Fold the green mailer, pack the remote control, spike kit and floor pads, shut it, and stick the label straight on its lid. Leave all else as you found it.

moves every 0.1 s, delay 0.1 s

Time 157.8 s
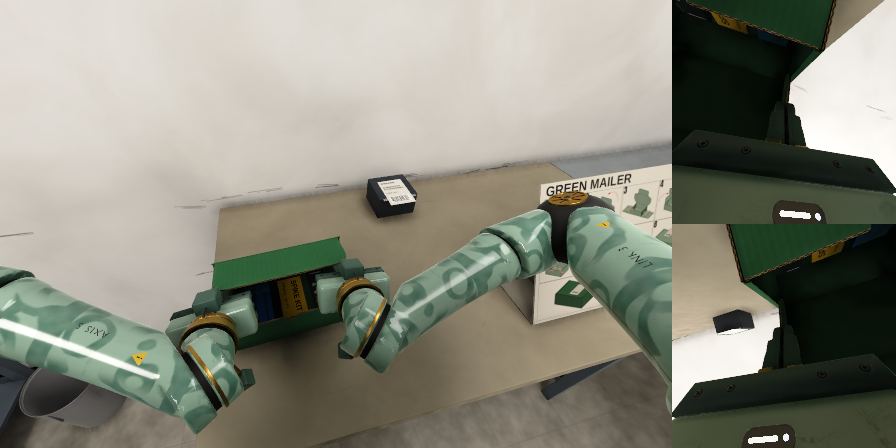C543 R499611335480546586402494480002e575565315 L447611320474545585405505468002e399547281

R501521494511499502500e502532485 L502525493509501502500e498549483
R500517496506499500500e502521489 L502520495505501501500e500530488
R500512497501499499516e501512493 L501516496500501500516e500515493
L501511497497501499500
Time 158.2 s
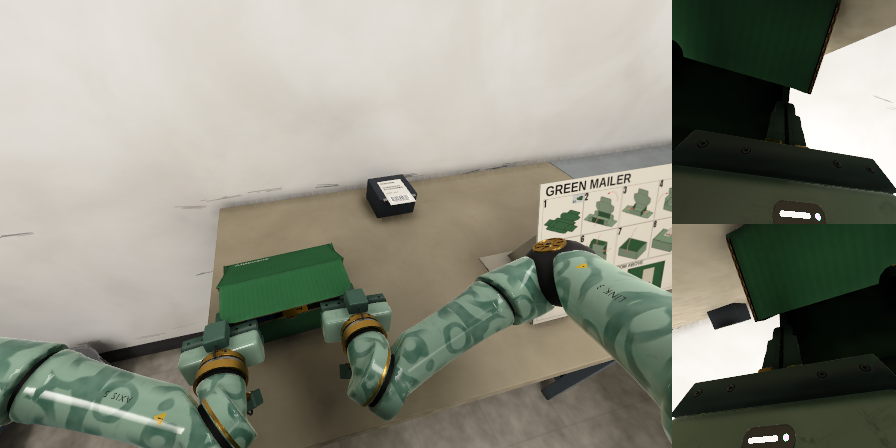C543 R499618332477529593403493478007e576579308 L448617318473528592405506470002e397571273

R500503501498500498500
L500500500
R501500498498500499500 L500500498
R503496490496499497500 L502497490495501500500e494503494
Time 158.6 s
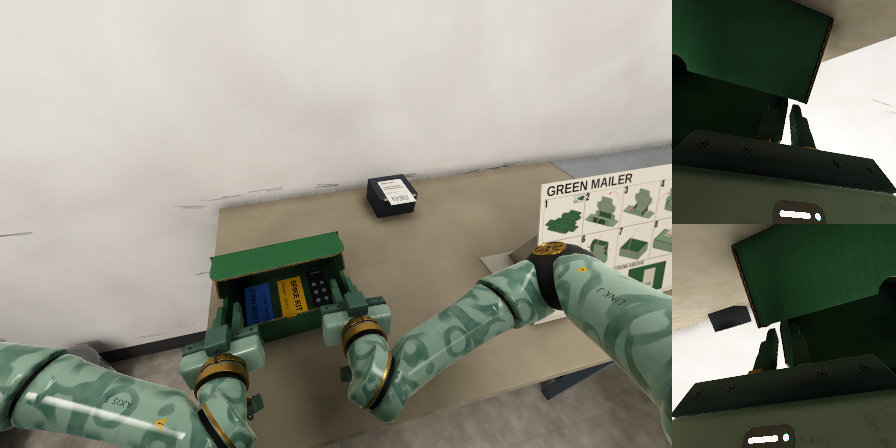C544 R499619332477531592403494478018e576580307 L448619317474531591405506471018e397572272

R509494484494498495497 L500494482492502501506e487506487
R523493492494498495500 L483493481492502501500e473499477
R535493507493499495500 L464492487492501501509e459485469
R537492525487497493500 L454486501486503499500e451459468
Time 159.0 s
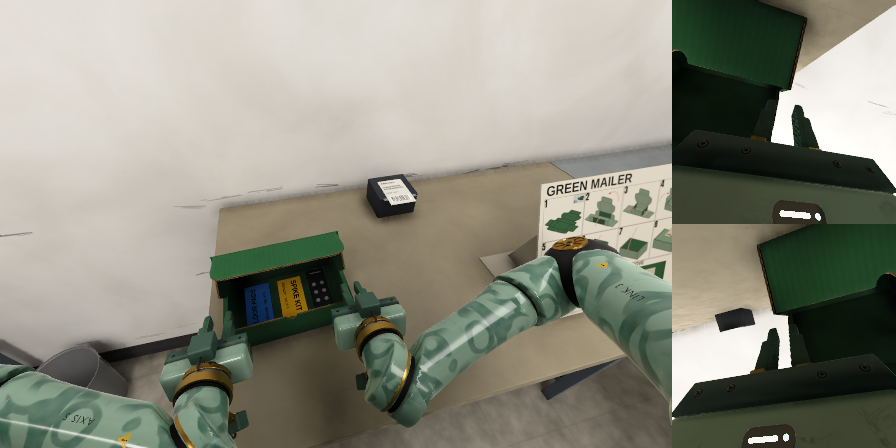C544 R506617328477540589403498476015e581578307 L444617310476540588404502472034e391573267

R531490537480494491495 L455477515478505498507e453434471
R519488545474491488500 L462470525473509498500e465422474
R508486548473487487500 L472465528472513498508
R497487542477480488500 L484462524474519498500
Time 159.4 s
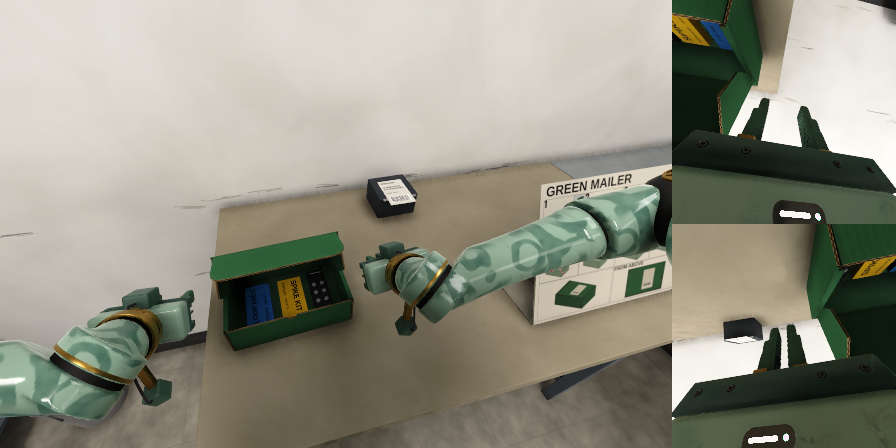C544 R517613345477568570406504465010e597551309 L426607317484567573402496483049e373549254

R491488537481473490497 L494459518478526499505
R487491531486469492500 L503460511483531501500
R485493526491467494495 L510465505488534502506
R483496522494465494500 L517468503490536503500
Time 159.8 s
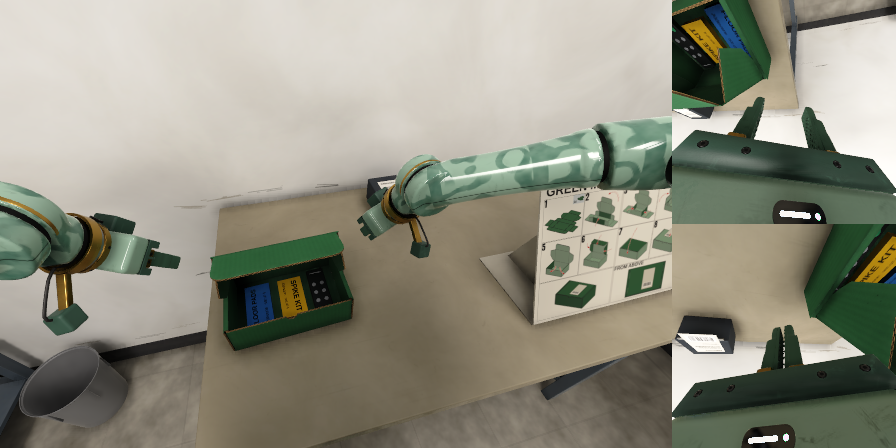C544 R513609360467586539427504431000e594535311 L425591324508585552403496523060e369529247

R479497520495463494500 L523469502490538505508
R472501514496462494500 L533473503490538509500
R465505508496462494500 L542478505491536514507
R457509501497464493500 L550485508492532518500
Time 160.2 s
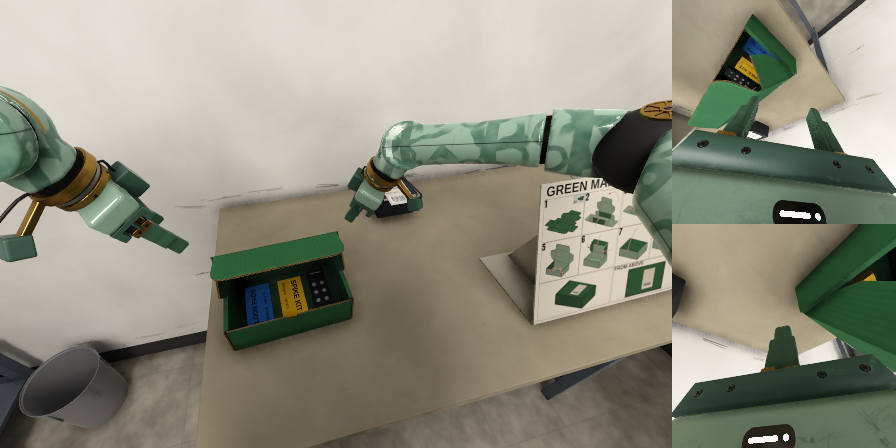C544 R503608368461591512474502404000e582537316 L436578326522593530429494570075e374522252

R450513495499466493500 L555491510493527521505
R449520491500473494500 L557496511494523520500
R454529489501481495500 L556499511496519517500e569485538
R461533489501489497500 L552503511498513512500
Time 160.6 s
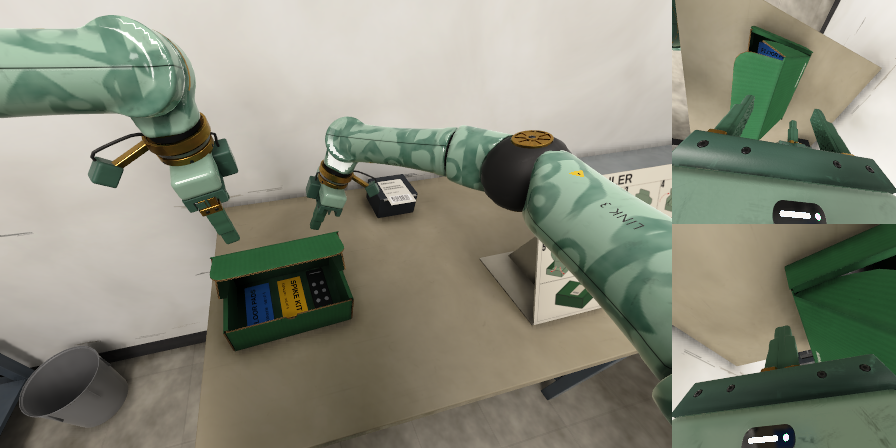C544 R485614366467594494515499401000e554547320 L456575330506599516461488591079e398513273

R470531490 L545507510500506506500
R482522494 L530507507
R493510498 L512503503
hold
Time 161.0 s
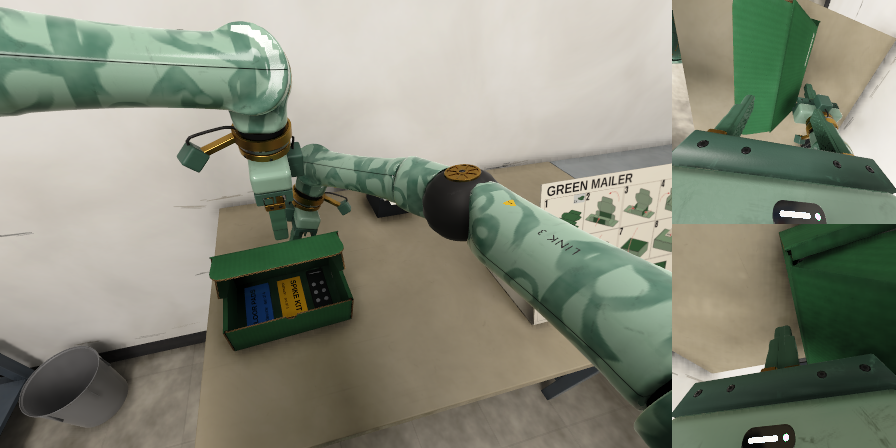C544 R471626362470595491525499403000e537556316 L475577334496599513475486596079e420512283

R500500500501500500500
L500500500
hold
L500507497500499500500
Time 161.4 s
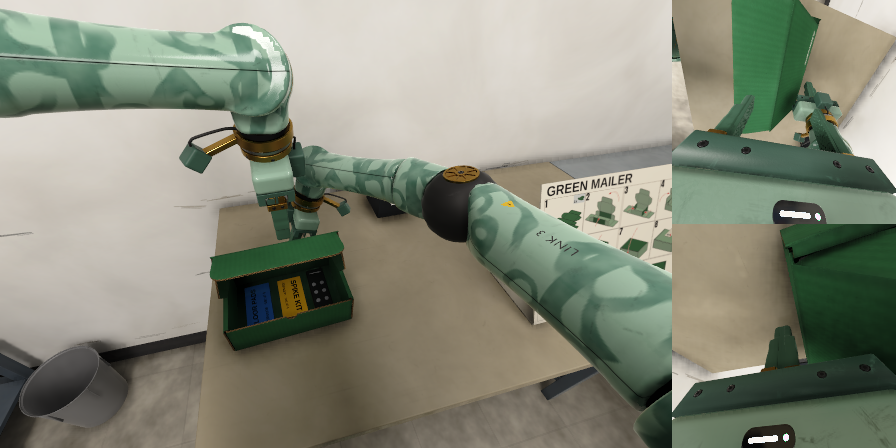C544 R471627362470595492525500403000e537556316 L475577334497599514474486596079e420512283

L500517493500498500500
L501523490500498500500
L502523489
R500499497 L503519491502500501500
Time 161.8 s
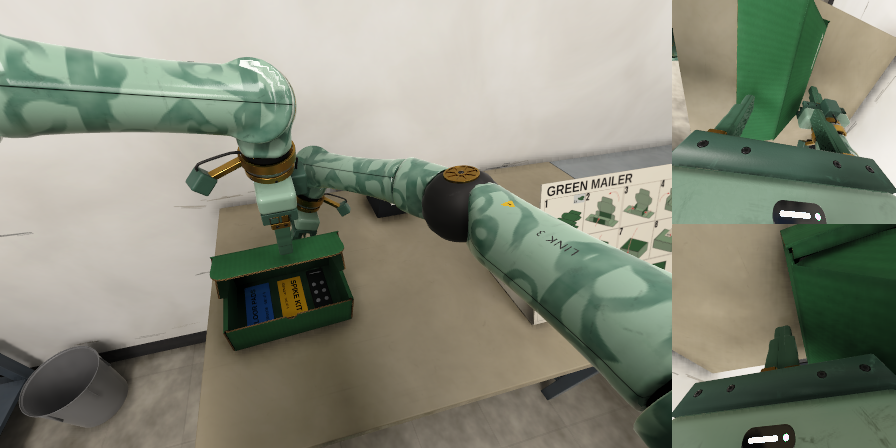C544 R471627362470595492525500403000e537556316 L475585331496599514472486595079e419514284

R499499493500499500500 L502513493504500502500
R499499491500498500500 L503516491506500502500
R499499490500497500500 L504524488508500502500
R498500492 L504528488510500503500
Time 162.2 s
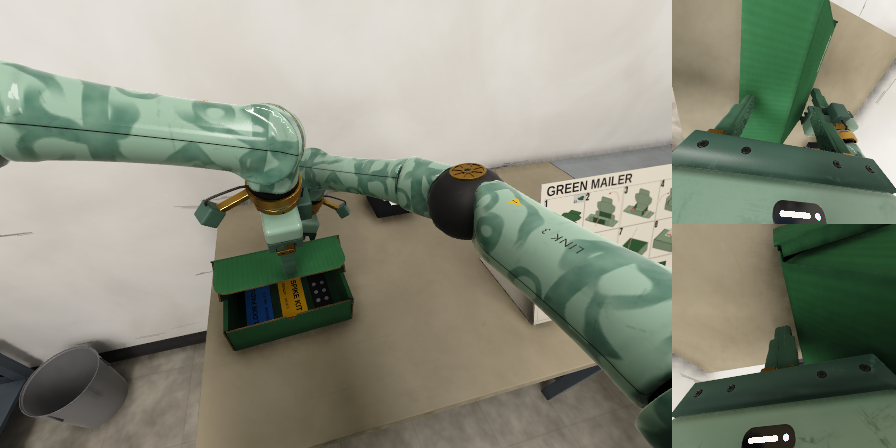C544 R471627360470595492527500404000e539556317 L476592328494598521472478594080e419516284

R499500497 L502524493511500503494
L500519497510500503500
L499515501509500503492
L499512503509500503500
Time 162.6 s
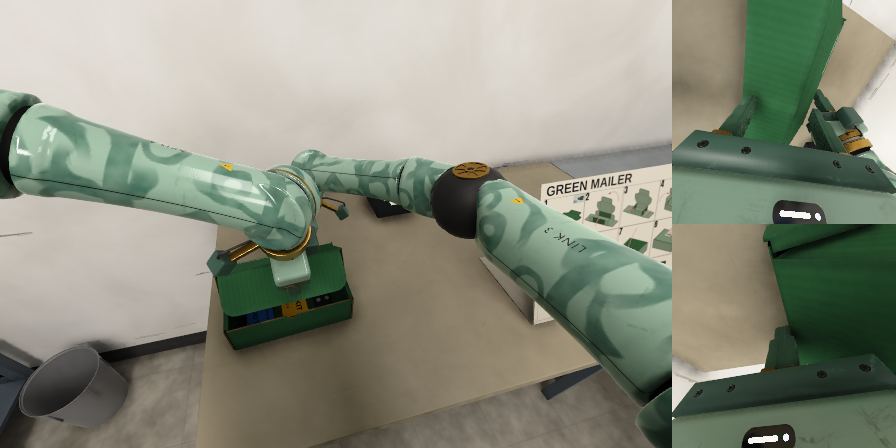C544 R470627358470595491528500404000e539555317 L477601325491594533473465590074e421518286

L498510504509500503493e510499502
L498508505510501504500
L498507505510501504492
L498507504508500503500
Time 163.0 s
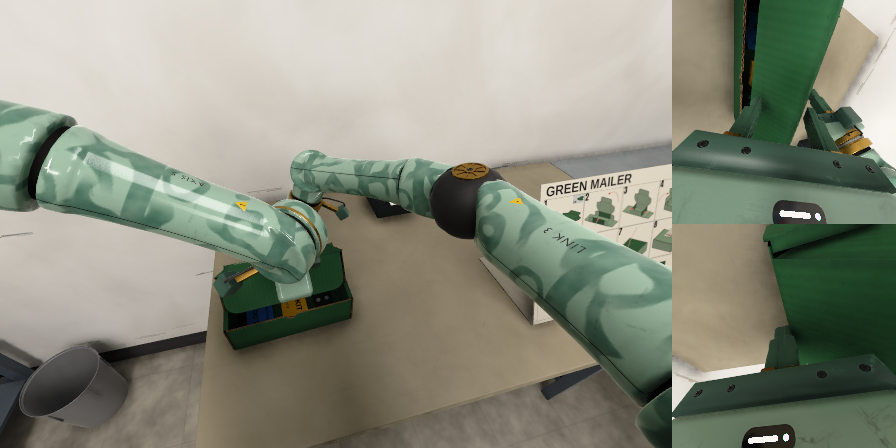C544 R470627359470595491528500404000e539556317 L477606327486587547476451584052e425518287

L499507504506500502494
L499508503504500501500
L500512499502500500497
L500514497499500500500
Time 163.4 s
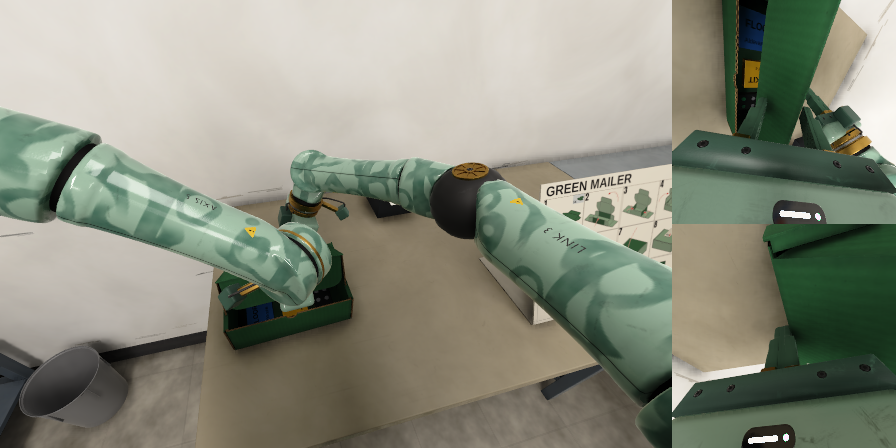C544 R470627359470595491528500404000e539556317 L477608328485583554477444579047e428520288

L501514496
L501513496497500500500
L501512496496500499505
L500511498494500498500
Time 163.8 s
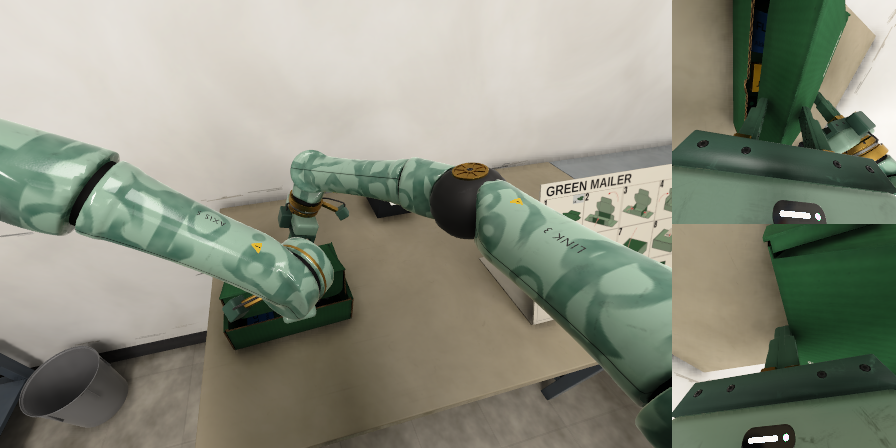C543 R470627359470595491528500404000e539556317 L477614325485584552477446581045e429523289

L500509498493500498514
L500507495489499497500
R500499499500500500510 L502504491483499495511
R504488501500500500507 L503504488480500494500
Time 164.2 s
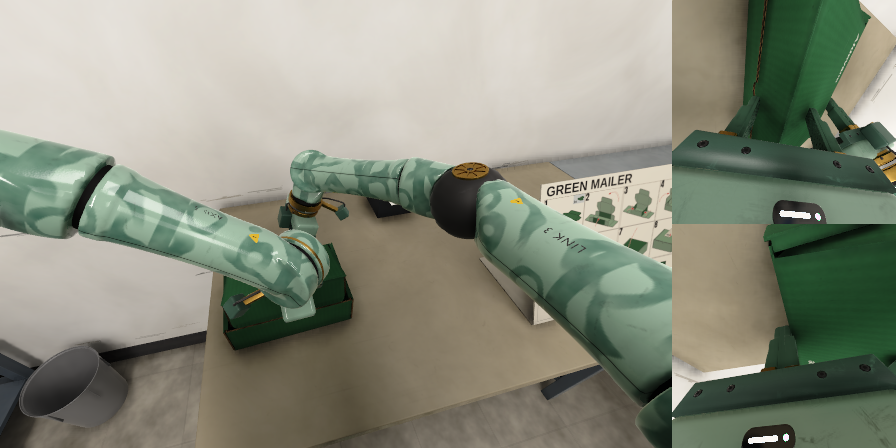C544 R470627358470595491528500404000e539555317 L477618323488591540474458587076e427526289

R510472504500500500509e514480506 L504505488481501494504
R520462509504499500500e527471508 L504510489486500496500
R530461513510498499506e539468507 L503514492492500498500
R538471516517497497500 L502515494
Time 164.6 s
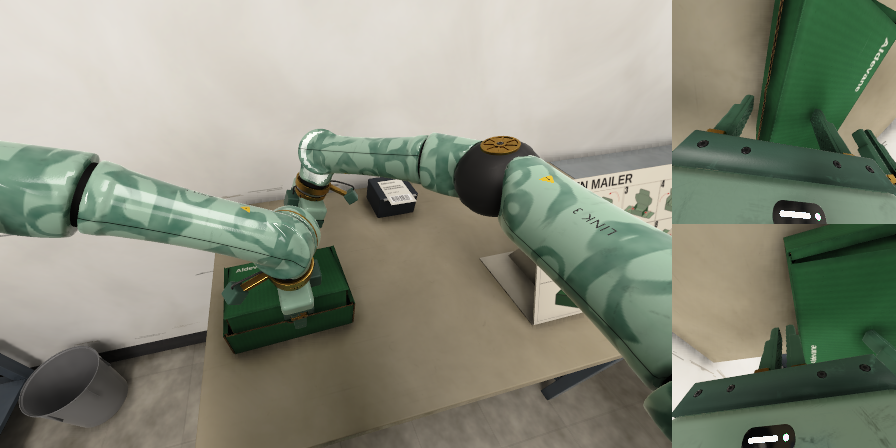C544 R476615361471595495529504404012e546548319 L479620320494598519472480594080e423529289

R542485517523496496503 L501515496
R541496517526496497500 L501512498
R541502517526495497503 L500508499
R540504516526495496500
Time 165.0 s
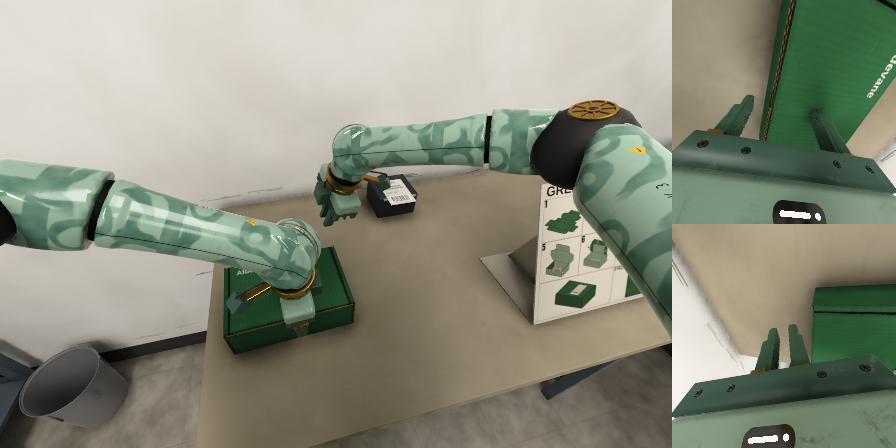C544 R494610369474593527535535413018e566538320 L479626319495598517472482594080e423533290

R540504516527495496503e537500491 L500501499499500499482
R539503517527495497500e535508490 L501489497
R540504517528495496503e535516488 L501471495500500500471
R540503517528496496500 L496458501499500498500
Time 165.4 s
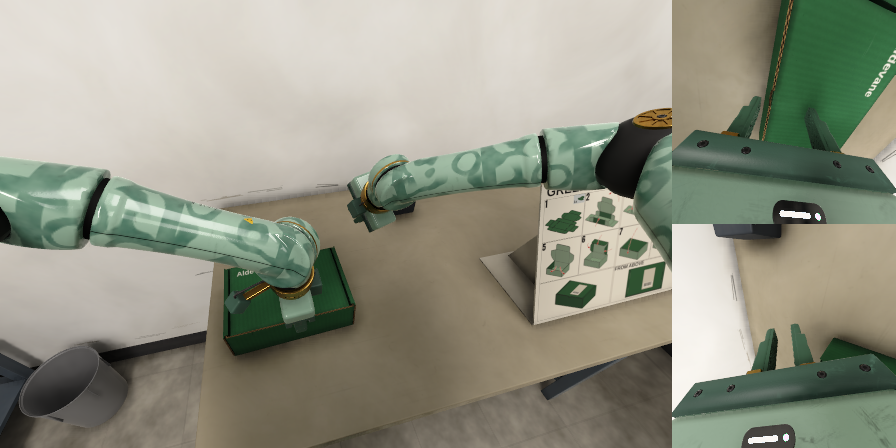C544 R511612376476577559543563436024e583539316 L479623318496599517472483595048e423533289

R540503517528496497503 L487455511497500493479
R540504518528496496500 L478460523495501489500
R540504518528496496503 L472469531494501487487
R540503518528496497500 L472478531494501488500
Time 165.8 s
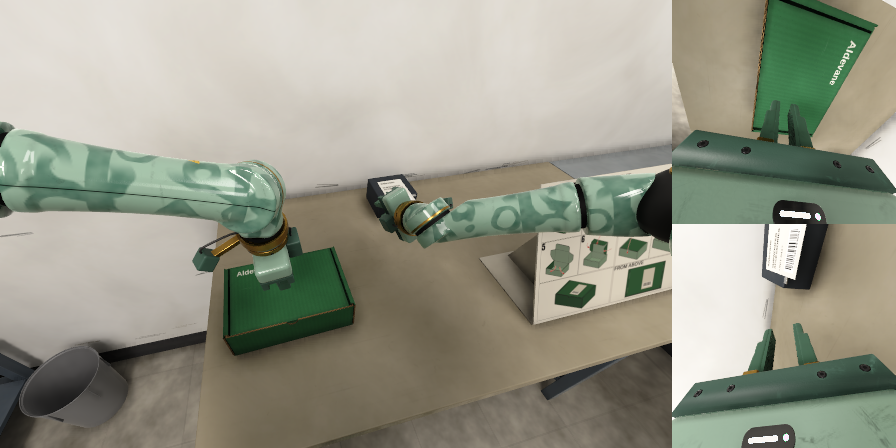C544 R526614383475553581550579464027e597550309 L474607323505599513472489595013e412525285

R540504516527496496500 L476484527495501490500
R537503515525496496500e509523486 L485490517497501493500
R534503514524496497500e503520491 L494495507
R524502509517497498500
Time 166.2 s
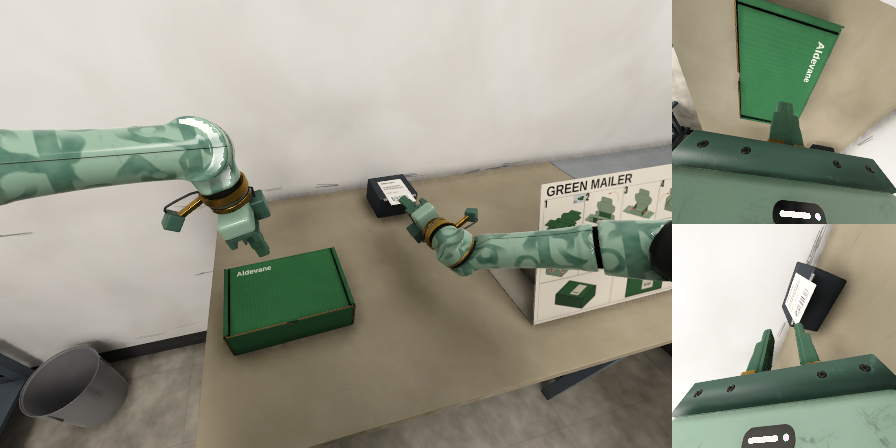C544 R544615391470517594555583502030e604561301 L465599334520598505472500596000e403530282

R510501503508499499503
hold
hold
R500499500500500500500
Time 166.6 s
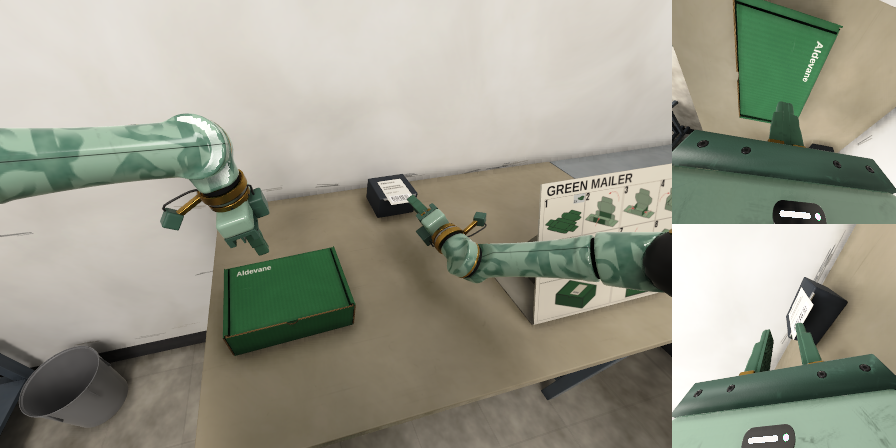C544 R548616392469507595556582513033e604565300 L465599334520598506472500596000e403530282

hold
hold
hold
R500504500498500511500
R500509501495500522500
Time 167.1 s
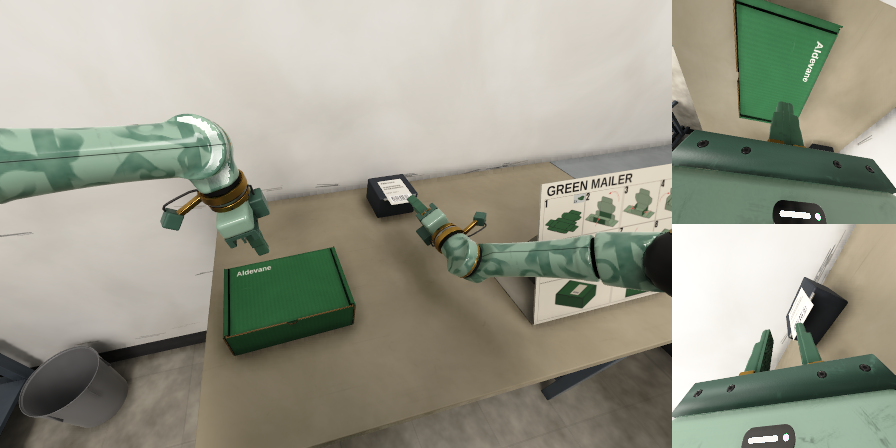C544 R548616392469507595556582513033e604565300 L465599334520598506472500596000e403530282

R501513502494500528500
R500513504494500529500
R498513510494500527500
R496512517494500523500
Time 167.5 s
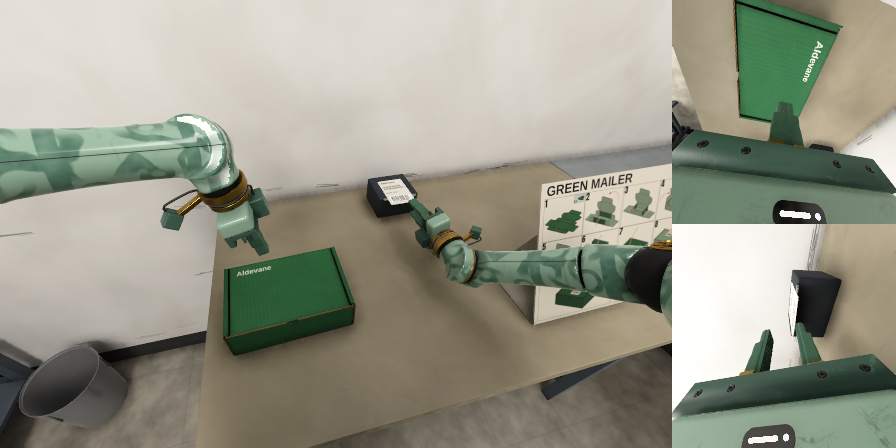C544 R548621393467502594522597505033e601572299 L465599334520598506472500596000e403530282

R494508523496501514500
R494503525499501505467e474505513
R496500516
hold
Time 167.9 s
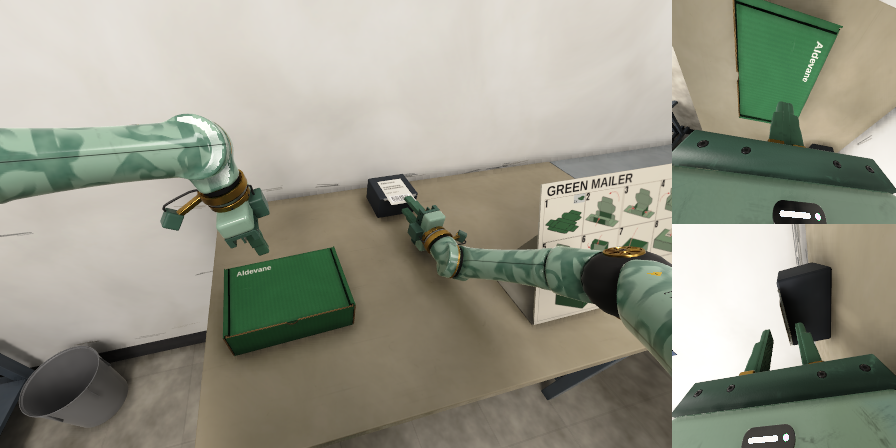C544 R546624402467500594499600500031e591577303 L465599334520598506472500596000e403530282

hold
hold
hold
hold
